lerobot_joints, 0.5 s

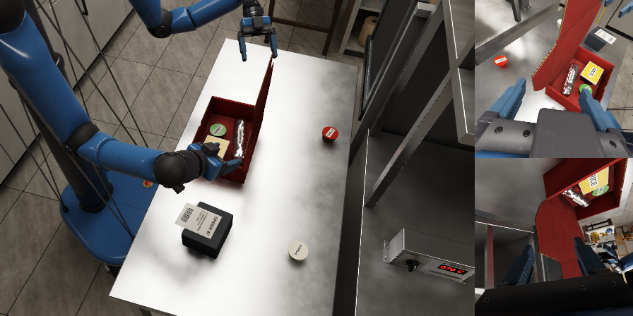R joints 17 11 104 55 -97 -64, 553 -168 247, 36 74 -57, -90 44 0, 68. L joints 29 15 100 58 -104 -70, 546 261 249, 38 -72 -58, -89 -47 -1, 93. Torso joints 815. Base. Camera 696 -755 1067, -11 58 -81, 96 26 6
{"right_j1.pos": 16.5, "right_j2.pos": 11.2, "right_j3.pos": 104.4, "right_j4.pos": 54.6, "right_j5.pos": -97.2, "right_j6.pos": -63.6, "right_grip.pos": 72, "left_j1.pos": 28.6, "left_j2.pos": 14.8, "left_j3.pos": 99.9, "left_j4.pos": 57.6, "left_j5.pos": -104.4, "left_j6.pos": -70.1, "left_grip.pos": 99, "t1.pos": 815.4, "forward.pos": 0.0, "left.pos": 0.0, "turn_left.pos": 0.0}

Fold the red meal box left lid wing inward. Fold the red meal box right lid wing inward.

{"right_j1.pos": 15.1, "right_j2.pos": 11.2, "right_j3.pos": 104.0, "right_j4.pos": 53.9, "right_j5.pos": -95.9, "right_j6.pos": -63.1, "right_grip.pos": 99, "left_j1.pos": 27.5, "left_j2.pos": 15.1, "left_j3.pos": 99.1, "left_j4.pos": 57.2, "left_j5.pos": -103.3, "left_j6.pos": -70.0, "left_grip.pos": 99, "t1.pos": 815.4, "forward.pos": 0.0, "left.pos": 0.1, "turn_left.pos": 0.0}
